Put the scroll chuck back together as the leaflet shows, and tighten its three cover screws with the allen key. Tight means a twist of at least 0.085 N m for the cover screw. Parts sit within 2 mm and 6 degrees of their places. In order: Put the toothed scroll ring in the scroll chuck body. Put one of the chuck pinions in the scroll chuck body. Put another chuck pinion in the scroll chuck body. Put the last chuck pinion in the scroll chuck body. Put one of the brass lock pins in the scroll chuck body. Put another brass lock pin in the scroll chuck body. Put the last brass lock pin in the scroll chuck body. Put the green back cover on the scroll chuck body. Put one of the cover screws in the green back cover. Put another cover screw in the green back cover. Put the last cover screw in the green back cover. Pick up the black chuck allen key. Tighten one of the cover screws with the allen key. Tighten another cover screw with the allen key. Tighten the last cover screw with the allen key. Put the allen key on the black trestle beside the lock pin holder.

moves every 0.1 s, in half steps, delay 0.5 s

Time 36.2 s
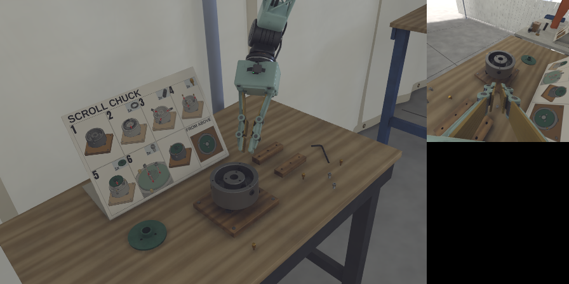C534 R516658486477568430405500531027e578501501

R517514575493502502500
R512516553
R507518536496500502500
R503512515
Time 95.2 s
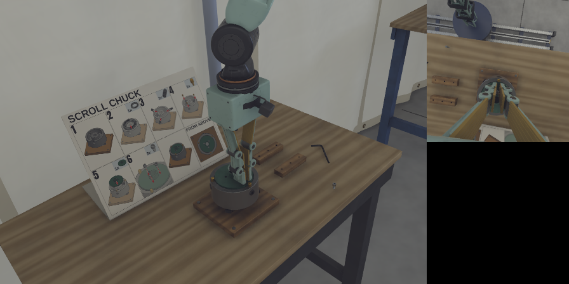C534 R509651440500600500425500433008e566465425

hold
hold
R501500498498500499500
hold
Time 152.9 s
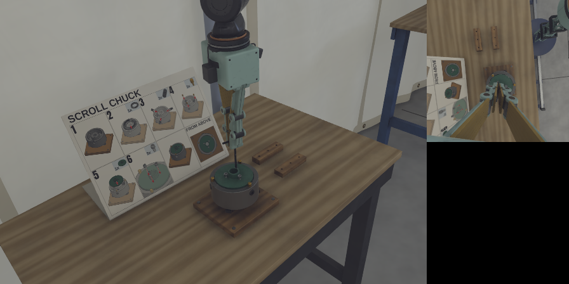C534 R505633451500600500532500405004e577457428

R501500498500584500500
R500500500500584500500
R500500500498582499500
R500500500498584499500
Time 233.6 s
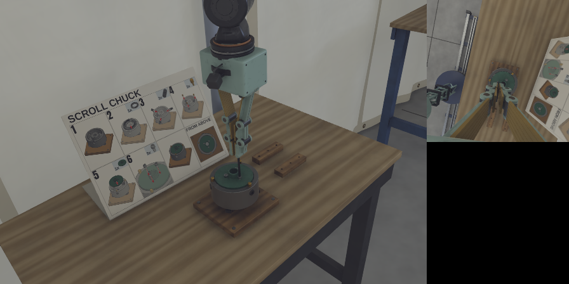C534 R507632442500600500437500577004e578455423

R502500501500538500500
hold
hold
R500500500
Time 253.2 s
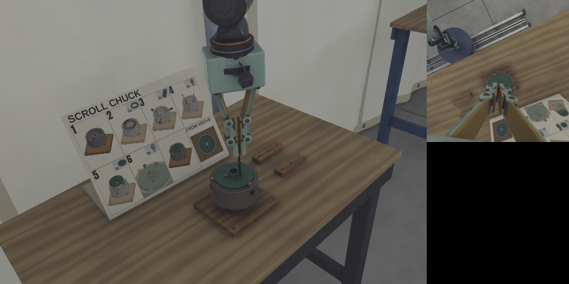C534 R507632442501600499400501498004e578455423

hold
R500504500
R498502499
R500502500500500500500
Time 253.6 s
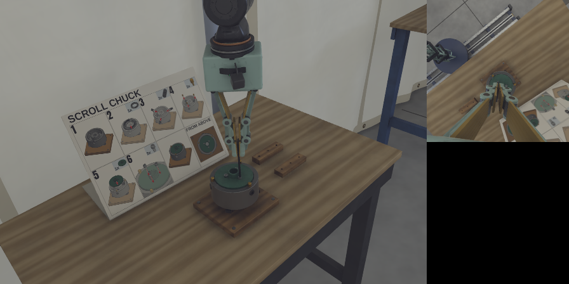C534 R507632442500600499400500507004e578455423

hold
R502502501
R502502501
hold
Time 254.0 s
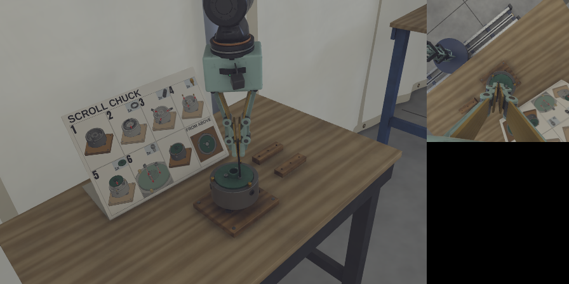C534 R507632442500600500400500507004e578455423

R500502503
R499502502
hold
hold
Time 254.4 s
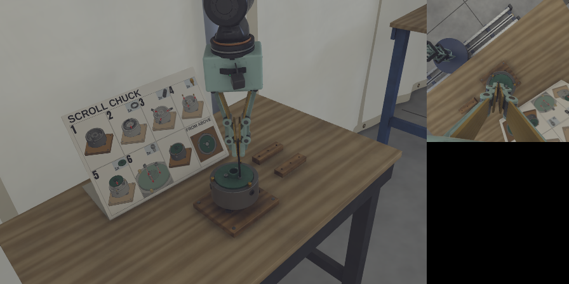C534 R507632442500600499400500507004e578455423

R501500498500506500500
R501502498500534500500
R500504500500564500500
R500504500500580500500
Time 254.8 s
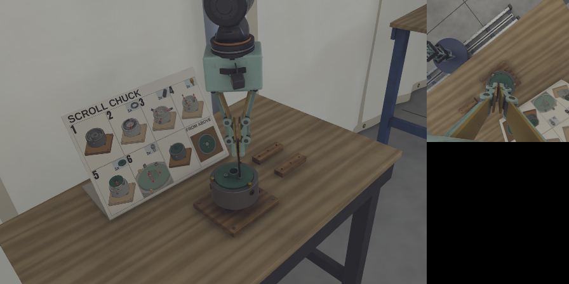C534 R507632442500600500400500507004e578455423

R500504500498582499500
R500504500500562500500
R500502500500530500500
R500502500500508500500
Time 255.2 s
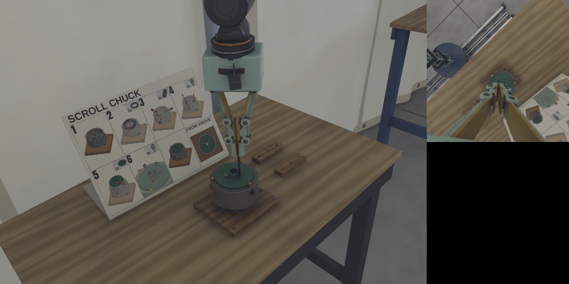C534 R507632442500600500405500530004e578455423

hold
hold
R500502500500534500500
R500502500500568500500
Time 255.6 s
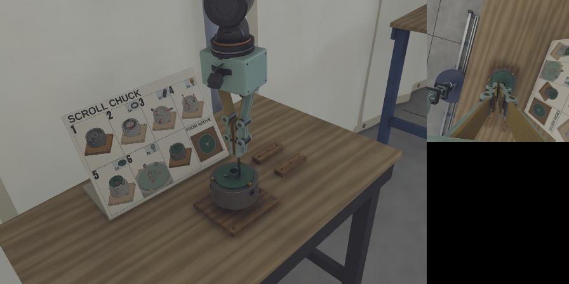C534 R507632442500600500426500567004e578455423

R500502500500584500500
R500502500500582500500
R500502500500558500500
hold
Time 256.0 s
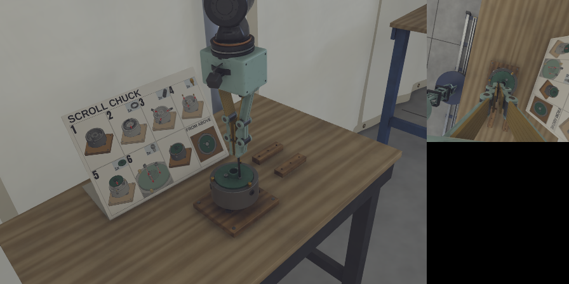C534 R507632442500600500432500573004e578455423

hold
hold
R500502500500530500500
R500502500500556500500
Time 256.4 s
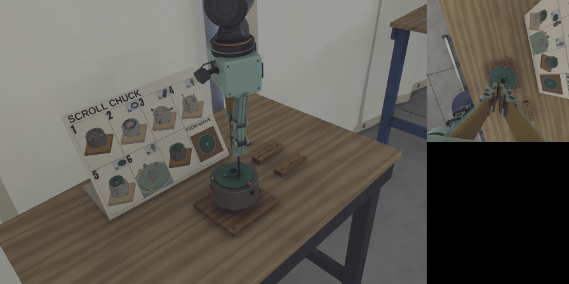C534 R507632442500600500479500598004e578455423

R500502500500544500500
hold
R500502500500502500500
hold
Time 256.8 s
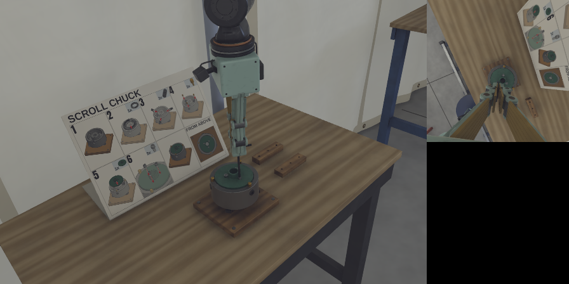C534 R507632442500600500495500600004e578455423

hold
R500498500500492500500
R500492500500482500500
R500490500500472500500
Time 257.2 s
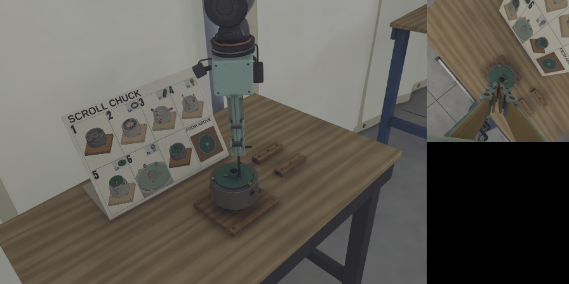C534 R507632442500600500508500600004e578455423

R500490500500462500500
R500496500500444500500
R500498500500426500500
R500500500500418500500
R499500502500418500500
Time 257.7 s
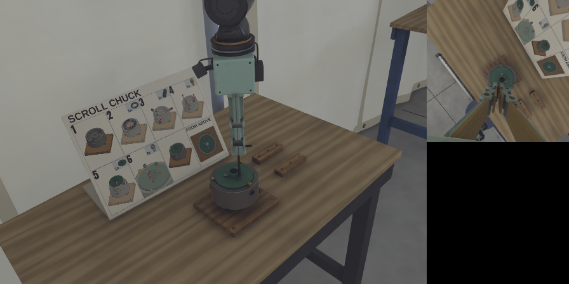C534 R507631442500600500497500600004e579454423

R500500500500418500500
R500502500500416500500
R500500500500416500500
R500500500500416500500
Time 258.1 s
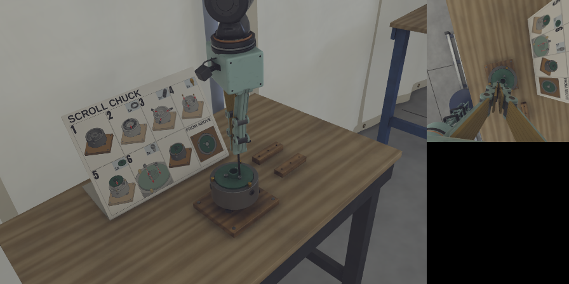C534 R507630442500600500450500587004e579454423

R500500500500418500500
R500500500500418500500
R500500500501416498500
R500500500500416500500
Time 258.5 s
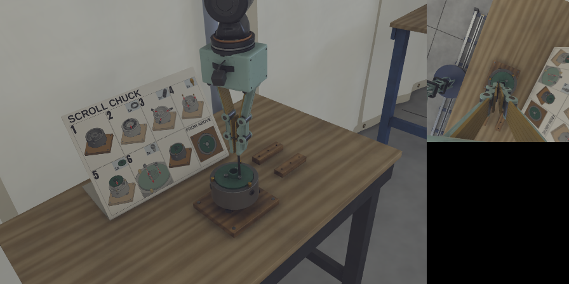C534 R507631442500600500410500543004e579454423

R500500500500416500500
R500500500500416500500
R500500500500418500500
R500500500500418500500
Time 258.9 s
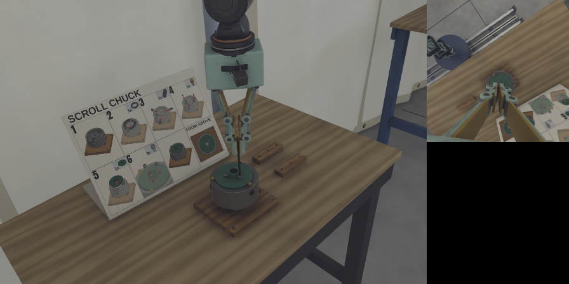C534 R507631442500600500401500484004e579454423

R500500500500416500500
R500500500500416500500
R500500500500416500500
R500500500500416500500
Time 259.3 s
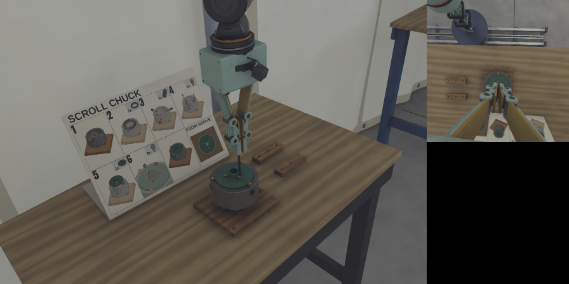C534 R507631442500600500428500431004e579454423

R500498500500416500500
R500500500500418500500
R500500500500418500500
R500500500500416500500
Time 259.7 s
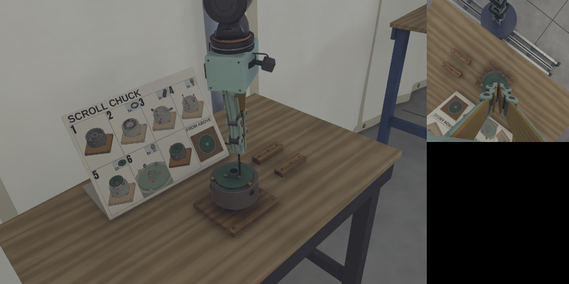C534 R507631442500600500480500402004e579454423

R500500500500416500500
R500500500500416500500
R500500500500418500500
R500500500500418500500
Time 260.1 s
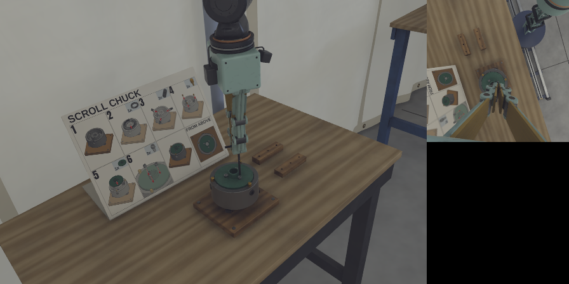C534 R507631442500600500539500408004e579454423

R500500500500416500500
R500502500500424500500
R500504500500446500500
R500506500499470502500
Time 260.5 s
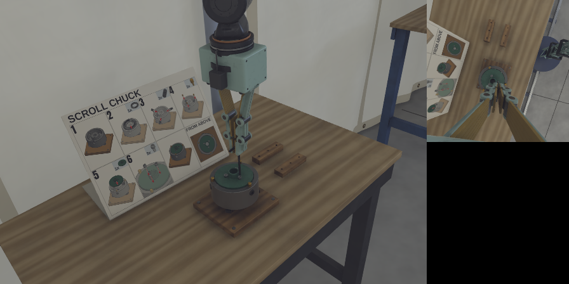C534 R507631442500600500585500447004e579454423

R500506500499486502500
R500504500500508500500
R500502500500544500500
R500502500500574500500
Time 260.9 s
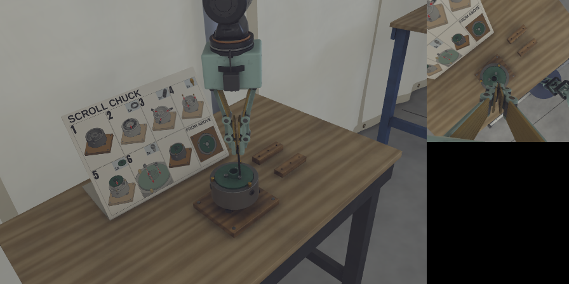C534 R507631442500600500600500496004e579455423

R500502500500584500500
R500504500500582500500
R500504500500554500500
hold
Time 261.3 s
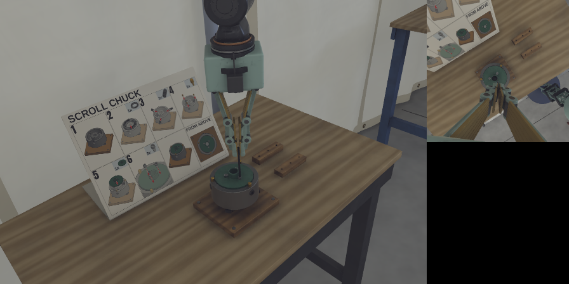C534 R507632442500600500599500489004e578455423

hold
hold
R500502500501532498500
R502502501501566498500
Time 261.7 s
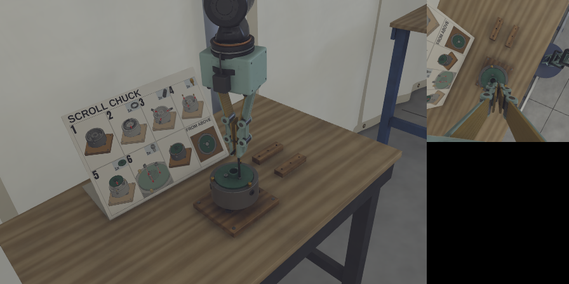C534 R507632442500600500580500440004e578455423

R502502501500584500500
R502504501500584500500
R502504501500568500500
R500502500500536497500
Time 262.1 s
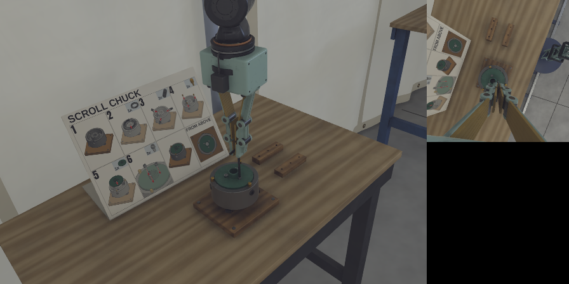C534 R507632442500600500574500433004e578455423

hold
hold
hold
R502502501500532500500
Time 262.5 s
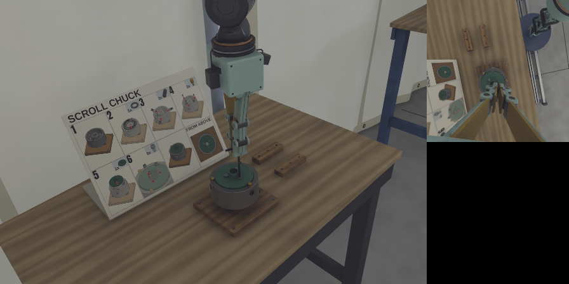C534 R507632442500600500526500403004e578455423

R502502501501566498500
R500502500501584498500
R500500500501584498500
R500500500500568500500
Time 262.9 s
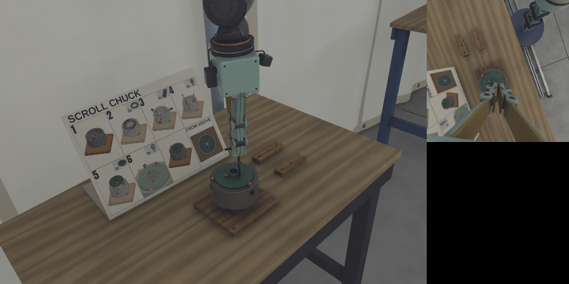C534 R507632442500600500521500402004e578455423

R500500500500536500500
R500500500500512500500
hold
hold
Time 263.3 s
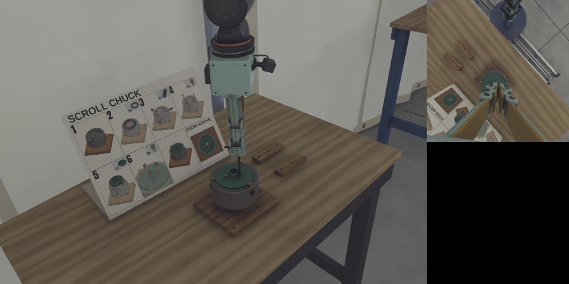C534 R507633442500600500469500405004e578455423

R500500500500530500500
R500500500500556500500
R500500500500546500500
hold
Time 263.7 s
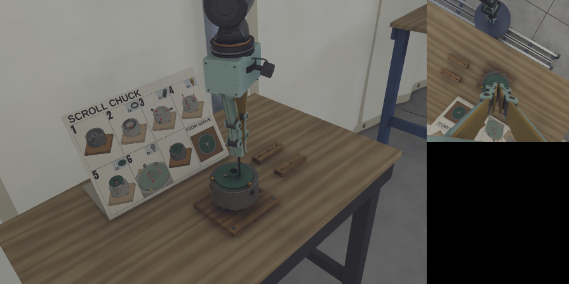C534 R507633442500600500454500411004e578455423

hold
hold
R500500500499488502500
R500500500500472500520
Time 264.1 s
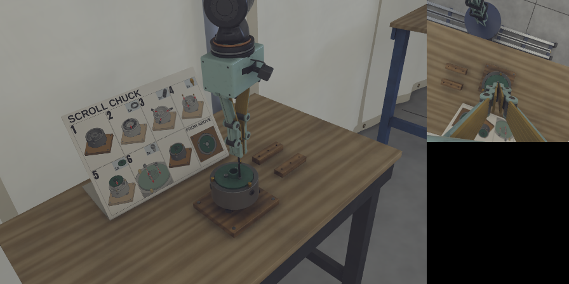C534 R507633442500600500433500426004e578455423

R500500500500476500500
hold
hold
hold
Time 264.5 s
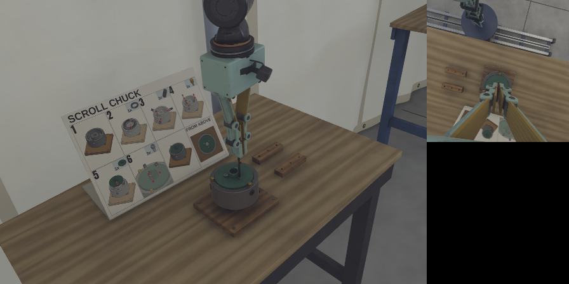C534 R507633442500600500435500424004e578455423

hold
hold
R500492500
R500482500
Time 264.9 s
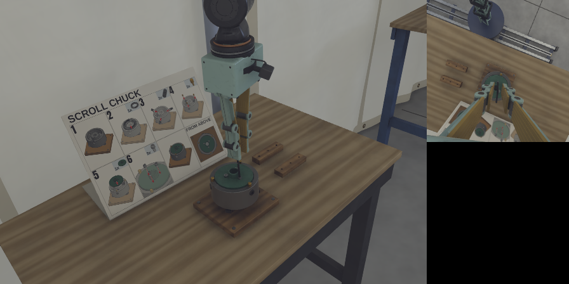C534 R507633442500600500443500418026e578455423

R500470500
R500468500
R500474500
R500484500
R500492500
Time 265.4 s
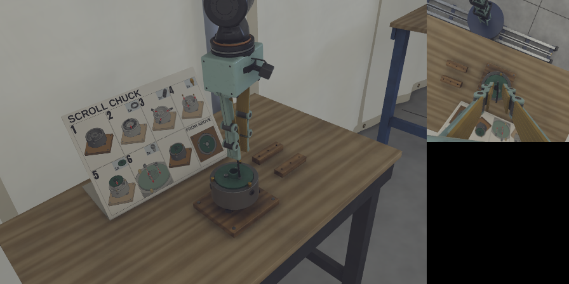C534 R507631442500600500443500418026e579454423

hold
hold
hold
hold
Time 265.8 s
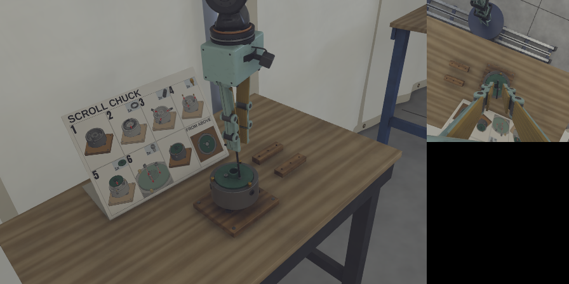C534 R507625442500600500443500418026e582452422

R498480499500498497500
R496464499499496494496
R493460499499488489500
R488474498496478482500
R482482496496472476500
R479482494497470472500
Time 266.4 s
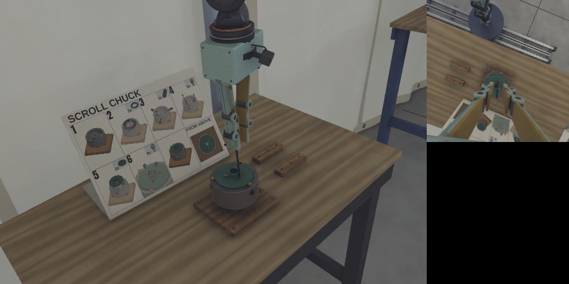C534 R507625442500600500443500418026e583451421

R473488492497470472500
R469500491497470472500
R472512493497470472500
R475520490497470472500
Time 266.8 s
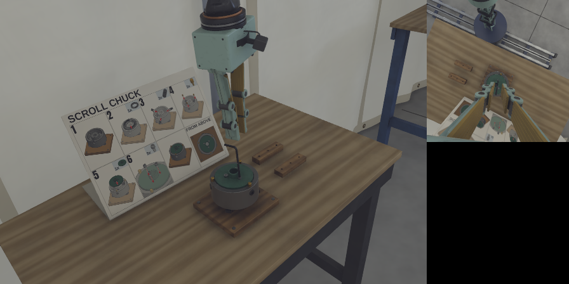C534 R506618442509600499453503412022e580453421

R479526491497470472500
R482530494497470472500
R484532495495468473500
R487532494495468473500
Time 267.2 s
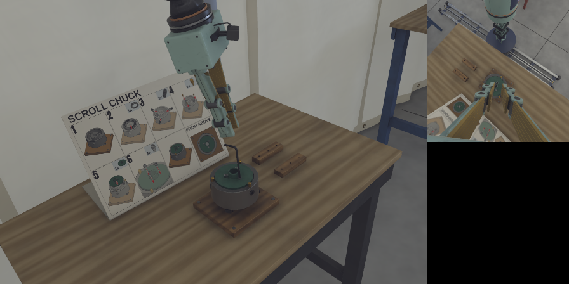C534 R500615441527596500473508404022e566463420

R489532494498470473500
R491534495498470473500
R494534495498470473500
R495534496498470473500
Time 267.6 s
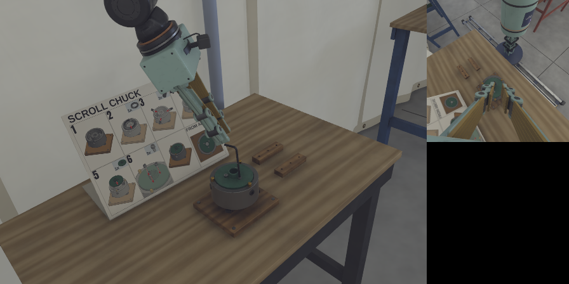C534 R496620439545589505496508400022e551478418

R497532495499472476500
R500530497499474479500
R503524500498480483500
R503520500499488489500
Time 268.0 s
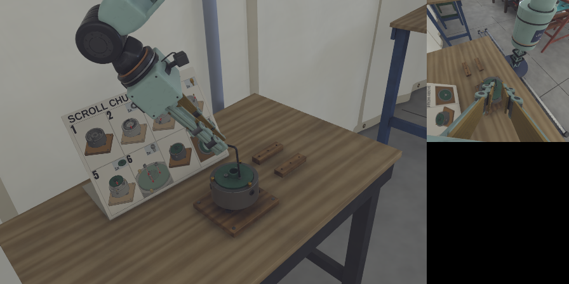C534 R494626438558580514518503402022e539492414

R502514501501494496500
R503506500
R503502500
hold
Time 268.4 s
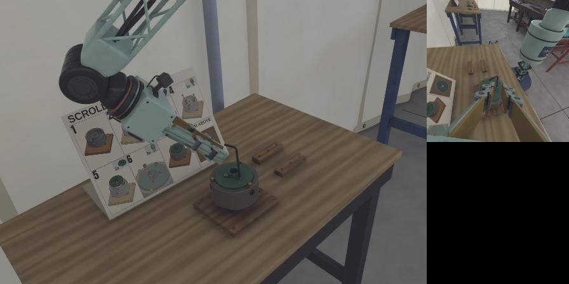C534 R493632437567570524536497407022e531504409

hold
hold
hold
R510510503498500499496
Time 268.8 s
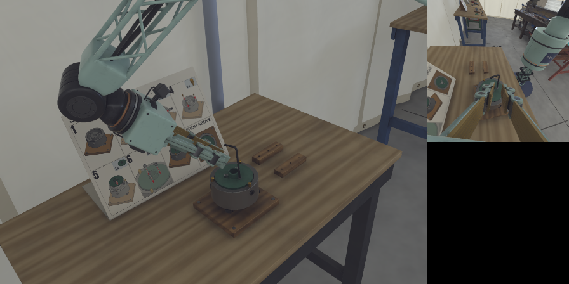C534 R494635437568568526540496408022e530506408

R521522509
R530530514
R531530512
R524524509499500502500
R515516507499500502482
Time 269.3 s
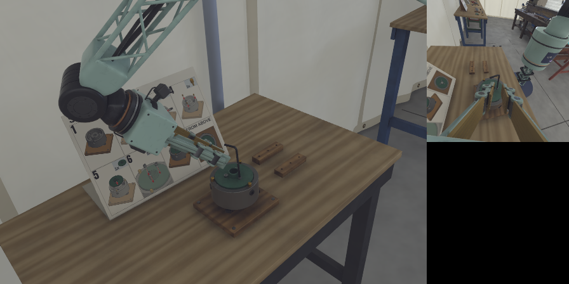C534 R495636438568568526540495408022e530506408

R508506503
R504502501
hold
R500502500
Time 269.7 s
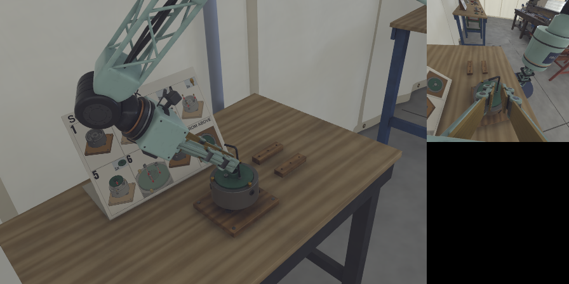C534 R500642440569568526540495408018e530506410

hold
hold
R502486501500498500500
R503474502502494501500
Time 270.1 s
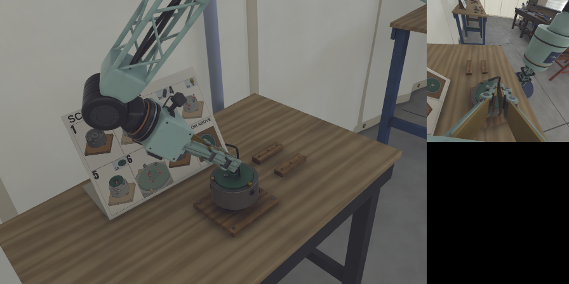C534 R502642441568568526540495408004e530505411

R513474506506486505500
R521486509511478509500
R530500514513468510500
R535504517511464512500
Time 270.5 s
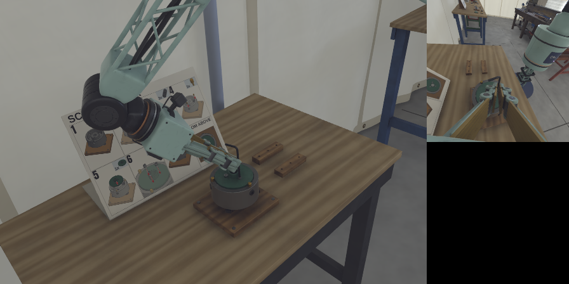C534 R502642441569568526540494409004e531505411

R538508520510462510500
R539510521507462511500
R541512522501460511500
R543512524498460512500
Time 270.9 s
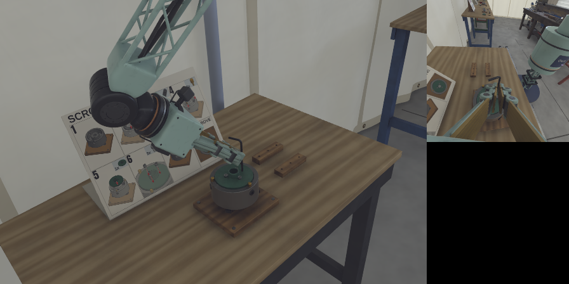C534 R506639443561569539552501415004e536495405

R543512526493462512500
R544514528488464511500
R546516532484466510500
R550516534480468512500
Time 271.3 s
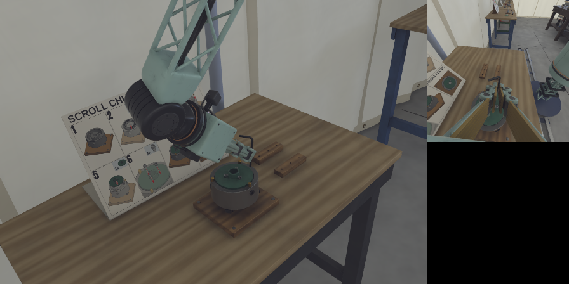C534 R515641448540571558575510435004e544484399

R550516537474474513500
R551516538469478514500
R550518540466482514500
R549518538465486515500
